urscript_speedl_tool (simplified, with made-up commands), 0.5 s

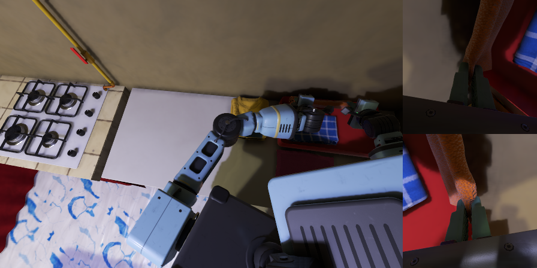R 568 775 402, 11 65 75, 11 -76 64, 7. L 352 773 437, 12 64 76, -11 77 -63, 7. Base. Camera 898, -10 93 35, 99 11 0

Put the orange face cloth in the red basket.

right: speedl(in_tool([-0.003, -0.030, 0.037, 0.00, 0.01, -0.02]), a=5)
right: rq_move(244)
left: speedl(in_tool([0.002, 0.031, 0.035, 0.00, 0.00, 0.00]), a=5)
left: rq_move(243)
set_base([0.000, 0.000, 0.000])
